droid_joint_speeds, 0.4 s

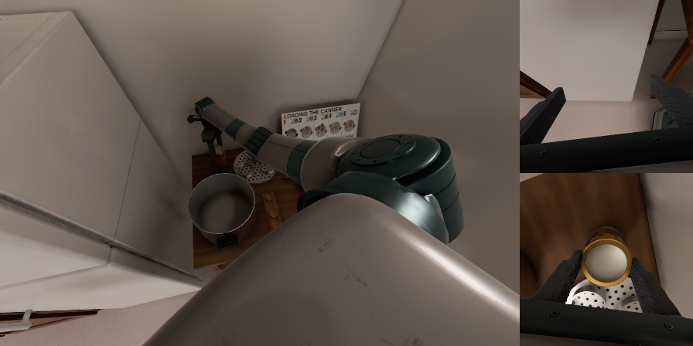R joints 47 17 -20 45 26 -89 150, 727 -353 878, -1 0 -100, 53 -85 -1, 71. L joints -28 -2 43 130 53 -83 124, 314 375 920, 61 -27 -74, -40 -92 0, 128. Torso joints 922. Base. Head -44 56. Camera 102 -49 1636, 40 -39 -83, -70 -71 0

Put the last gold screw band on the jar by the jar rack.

[0.01, 0.00, 0.00, -0.01, 0.00, -0.01, 0.00, 0.52, 0.00, 0.00, 0.00, 0.00, 0.00, 0.00, 0.00, 0.00, 0.000, 0.000, 0.000, 0.000, 0.00, 0.00]
